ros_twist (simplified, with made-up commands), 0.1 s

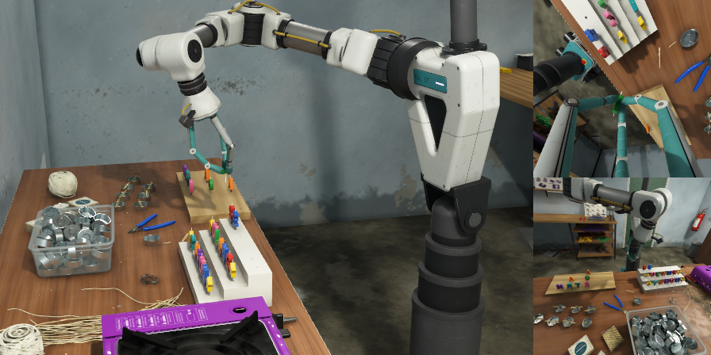R 455 -263 167, -33 -10 -94, 34 -94 -2, 4, tips 0 -16 198, 5 2 199, -3 2 199. Base. Camera 894 1190 647, -33 -89 -31, -94 35 0

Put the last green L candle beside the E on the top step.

twist: {linear: {x: 0.043, y: 0.238, z: -0.001}, angular: {x: -0.07, y: 0.02, z: 1.26}}
gripper: {position: 0.006}
thumb: {thumb_x: 0.000, thumb_y: 0.000, thumb_z: 0.000}
index: {index_x: 0.000, index_y: 0.000, index_z: 0.000}
middle: {middle_x: 0.000, middle_y: 0.000, middle_z: 0.000}
cmd_vel: {linear: {x: 0.000, y: 0.000}, angular: {z: 0.00}}
